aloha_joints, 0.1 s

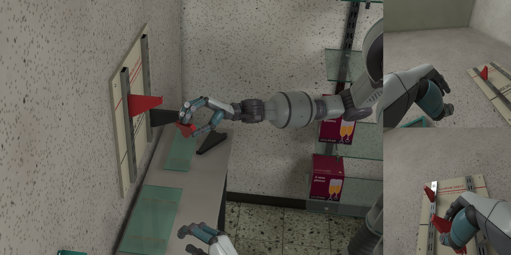R joints 11 38 -20 115 -19 -3 87, 647 -136 269, 62 69 -38, 61 -12 78, 37, tips 21 27 153, 30 82 154, 6 88 154. L joints -2 18 32 110 126 -48 -84, 549 417 302, 85 -47 -24, -21 13 -97, 31, tips 22 -32 153, 30 -83 155, 6 -84 154. Torso joints 563. Base. Camera 383 1303 1256, 15 -81 -56, -98 -18 0
[-0.041, 0.321, 0.551, 1.926, 2.199, -0.838, -1.471, 0.26, 0.022, -0.032, 0.153, 0.030, -0.083, 0.155, 0.006, -0.084, 0.154, 0.197, 0.668, -0.350, 2.015, -0.334, -0.051, 1.516, 0.31, 0.021, 0.027, 0.153, 0.030, 0.082, 0.154, 0.006, 0.088, 0.154, 0.563, 0.000, 0.000, 0.000]

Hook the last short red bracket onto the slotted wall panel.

[-0.041, 0.321, 0.551, 1.926, 2.199, -0.838, -1.471, 0.26, 0.022, -0.032, 0.153, 0.030, -0.083, 0.154, 0.006, -0.084, 0.154, 0.232, 0.659, -0.302, 1.935, -0.295, 0.176, 1.539, 0.19, 0.024, 0.056, 0.146, 0.029, 0.065, 0.149, 0.006, 0.079, 0.152, 0.563, 0.000, 0.000, 0.000]
